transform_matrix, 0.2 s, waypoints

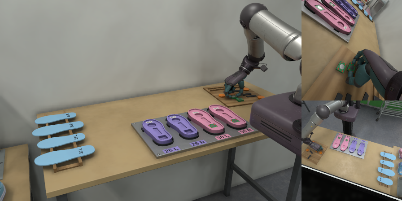R 575 -128 11, 0 0 -100, 8 100 0, 15, tips 17 25 106, 18 66 107, 6 43 71, -10 40 63, -21 39 57. Base. Camera -457 739 555, 85 -35 -40, -38 -92 -1
matrix: -0.997 0.078 -0.004 0.575 0.078 0.997 0.002 -0.128 0.004 0.002 -1.000 0.011; gripper: 0.015; thumb: 0.017 0.025 0.106; index: 0.018 0.066 0.107; middle: 0.006 0.043 0.071; ring: -0.010 0.040 0.063; little: -0.021 0.039 0.057
base: 0.000 0.000 0.000

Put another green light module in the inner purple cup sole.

matrix: -0.998 0.069 0.004 0.564 0.069 0.998 0.003 -0.109 -0.004 0.003 -1.000 0.042; gripper: 0.000; thumb: 0.017 0.029 0.105; index: 0.018 0.063 0.106; middle: 0.006 0.043 0.068; ring: -0.010 0.040 0.061; little: -0.021 0.040 0.055
